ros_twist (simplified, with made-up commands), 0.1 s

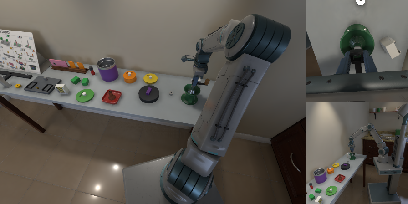R 519 -266 959, 1 -1 -100, 91 -41 1, 28. Base. Head -15 51. Camera -3 130 1514, 61 -16 -78, -26 -97 0

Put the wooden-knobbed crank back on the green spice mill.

twist: {linear: {x: 0.001, y: 0.000, z: -0.023}, angular: {x: 0.00, y: 0.00, z: 0.00}}
gripper: {position: 0.000}
cmd_vel: {linear: {x: 0.000, y: 0.000}, angular: {z: 0.00}}
head: {pan: 0.00, tilt: 0.00}
